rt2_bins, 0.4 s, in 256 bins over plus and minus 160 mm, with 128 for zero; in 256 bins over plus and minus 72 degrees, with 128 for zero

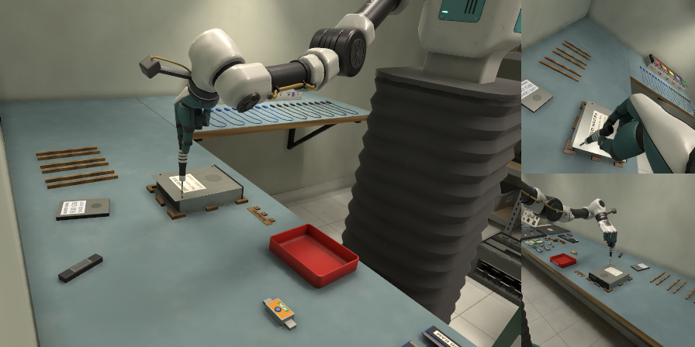R 576 -281 963, 2 -6 -100, -34 -94 5, 4, tips 15 33 124, 16 60 125, 7 44 67, -9 40 59, -20 38 54. Base. Camera 978 338 1226, -66 -64 -40, -72 68 9

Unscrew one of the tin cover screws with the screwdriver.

0 128 128 127 128 128 134 255 128 128 128 128 128 128 128 128 128 128 128 128 128 128 128 128 128 128
